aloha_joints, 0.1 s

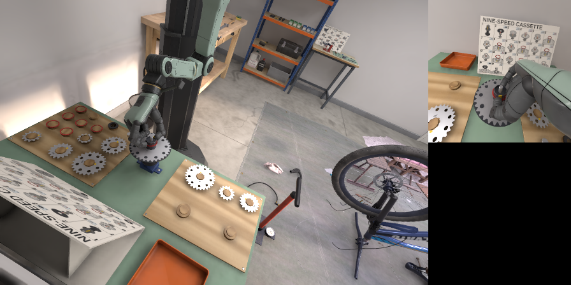R joints 53 -7 117 16 -66 19, 441 -312 124, 43 19 -88, 45 -89 2, 19, tips 23 30 129, 23 83 131, 8 53 81, -13 49 73. Torso joints 755. Base. Camera 900 -448 637, -55 48 -68, 43 87 26
[0.925, -0.130, 2.047, 0.286, -1.158, 0.336, 0.17, 0.023, 0.030, 0.129, 0.023, 0.083, 0.131, 0.008, 0.053, 0.081, -0.013, 0.049, 0.073, 0.755, 0.000, 0.000, 0.000]

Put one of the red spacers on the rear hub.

[0.950, -0.141, 2.026, 0.344, -1.124, 0.312, 0.14, 0.022, 0.031, 0.128, 0.023, 0.079, 0.129, 0.008, 0.053, 0.081, -0.013, 0.049, 0.072, 0.754, 0.000, 0.000, 0.000]
